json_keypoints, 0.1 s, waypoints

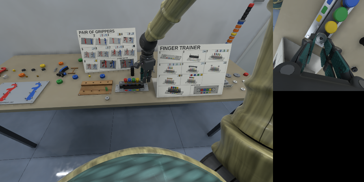R 619 -235 76, 1 0 -100, 100 6 1, 23. Base. Head -17 46. Camera 127 -24 512, 66 -20 -72, -29 -96 0
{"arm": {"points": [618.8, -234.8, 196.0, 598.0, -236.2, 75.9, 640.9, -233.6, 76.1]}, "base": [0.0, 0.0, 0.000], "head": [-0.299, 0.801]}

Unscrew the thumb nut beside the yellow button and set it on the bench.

{"arm": {"points": [628.9, -232.1, 195.9, 616.5, -241.0, 75.8, 643.3, -221.9, 76.1]}, "base": [0.2, 0.0, 0.000], "head": [-0.285, 0.801]}
